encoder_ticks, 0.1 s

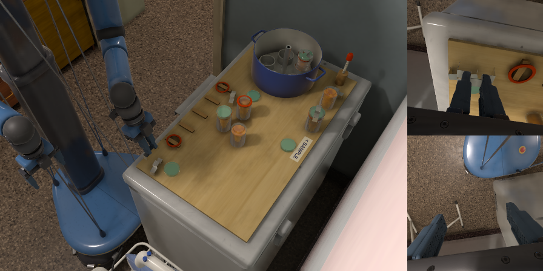R joints 0 -44 139 0 -95 0, 174 -216 953, 0 0 -100, 0 100 0, 94. L joints -39 -15 117 -12 -87 37, 357 50 929, 33 -1 -95, 2 100 0, 17. Torso joints 807. Base. Camera 922 -406 2000, -35 46 -82, 81 59 -1
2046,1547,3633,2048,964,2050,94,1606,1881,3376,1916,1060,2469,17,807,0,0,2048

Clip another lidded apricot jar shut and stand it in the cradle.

2044,1547,3633,2048,964,2052,94,1687,1875,3442,1949,1020,2348,0,807,0,0,2048
